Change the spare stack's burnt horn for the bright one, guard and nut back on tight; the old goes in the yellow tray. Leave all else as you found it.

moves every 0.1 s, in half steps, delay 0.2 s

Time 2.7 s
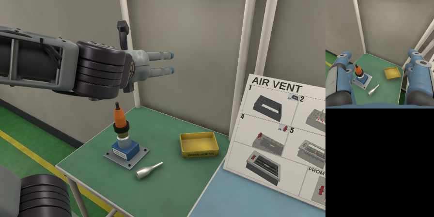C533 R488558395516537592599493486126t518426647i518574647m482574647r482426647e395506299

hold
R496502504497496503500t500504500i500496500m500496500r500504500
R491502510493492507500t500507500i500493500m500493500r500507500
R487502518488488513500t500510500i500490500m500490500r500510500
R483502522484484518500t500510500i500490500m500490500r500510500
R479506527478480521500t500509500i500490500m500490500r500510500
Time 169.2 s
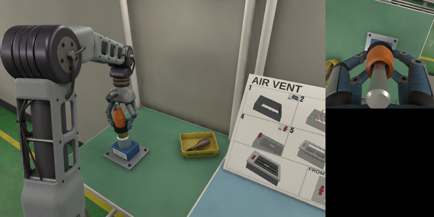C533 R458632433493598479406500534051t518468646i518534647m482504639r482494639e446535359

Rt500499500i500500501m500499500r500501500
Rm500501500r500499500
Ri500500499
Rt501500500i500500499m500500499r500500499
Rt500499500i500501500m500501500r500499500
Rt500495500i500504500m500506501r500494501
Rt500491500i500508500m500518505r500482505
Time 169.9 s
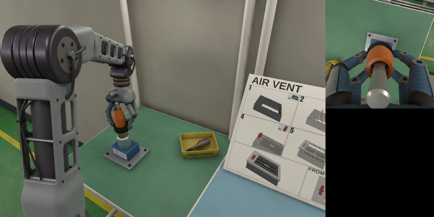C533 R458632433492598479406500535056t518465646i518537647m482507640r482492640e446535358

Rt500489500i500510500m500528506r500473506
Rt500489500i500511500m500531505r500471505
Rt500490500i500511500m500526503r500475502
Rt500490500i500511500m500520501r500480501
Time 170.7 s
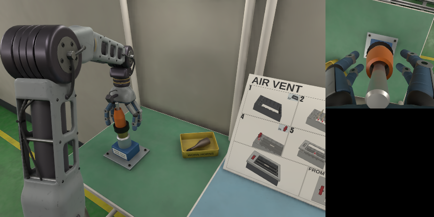C533 R458632433492598480406500535096t518444647i518556647m482550647r482449647e446535358

R500482500i500497500
R500454497500502500500t500502500
R495426490507506498500i500497500
R492410482517510493500
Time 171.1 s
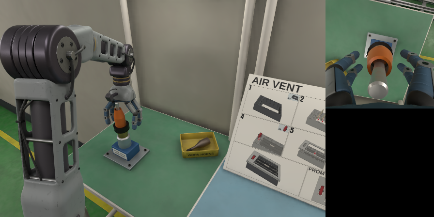C533 R458630433492598480407500536094t518446647i518555647m482553647r482447647e446535358

R490406478525508490500i500499500
R492414479529506489500
R493428483532504486500
R497442489533502484500
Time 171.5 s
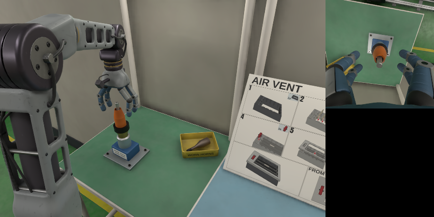C533 R456611430497600494409500541091t518447647i518553647m482553647r482447647e443530344

R497450492535500485500
R498454490535500485500
R498456485535500485500
R495458482535500485500
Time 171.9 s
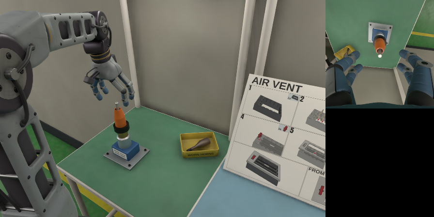C533 R456597428509597521409499542091t518447647i518553647m482553647r482447647e439528320

R495458479535500485500
R495458479533500484500
R498468485525500487500
R498486493512500495500
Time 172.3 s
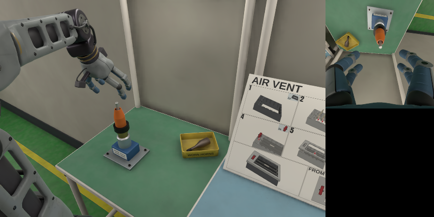C533 R455589425518589542409499542091t518447647i518553647m482553647r482447647e438529305

hold
hold
hold
hold
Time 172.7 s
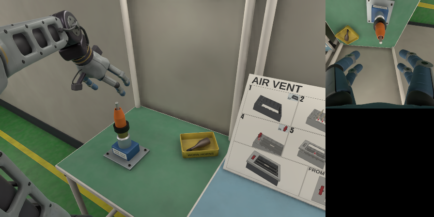C533 R455586424521584550409499542091t518447647i518553647m482553647r482447647e438531297

hold
hold
hold
hold
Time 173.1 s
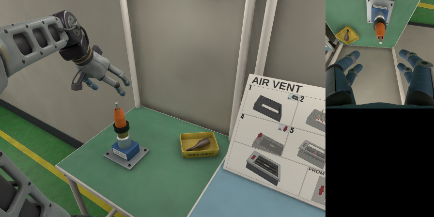C533 R455586424521584550409499542091t518447647i518553647m482553647r482447647e438531297

hold
hold
hold
hold
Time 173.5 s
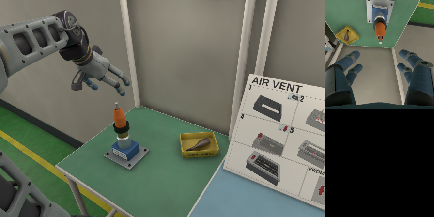C533 R455586424521584550409499542091t518447647i518553647m482553647r482447647e438531297

done
